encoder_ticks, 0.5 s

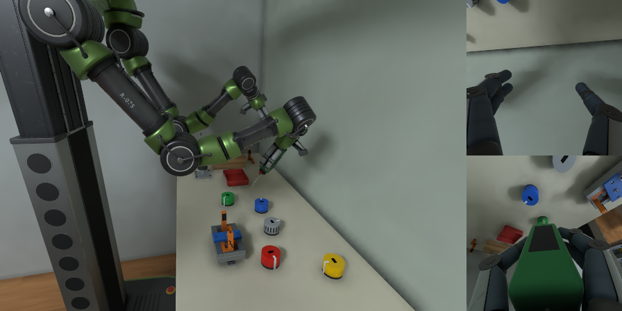R joints -3 29 84 47 -96 156, 587 -64 232, -39 32 -87, -64 -77 0, 36, tips 0 -26 144, 12 27 147, -12 27 146. L joints -13 22 111 -40 -102 -93, 649 158 317, 51 -14 -85, 15 99 -7, 102, tips 0 60 146, 12 -59 147, -12 -59 147. Torso joints 699. Base. Camera 365 -823 538, 12 93 -34, 99 -12 0
2011,2376,3001,2587,952,3829,36,0,-26,144,12,27,147,-12,27,146,1899,2298,3313,1595,884,993,102,0,60,146,12,-59,147,-12,-59,147,699,0,0,2048

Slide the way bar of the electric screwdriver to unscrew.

2011,2376,3002,2587,951,3829,21,0,2,133,12,1,138,-12,2,138,1718,2214,3372,1604,906,907,103,0,60,146,12,-59,147,-12,-59,147,699,0,0,2048
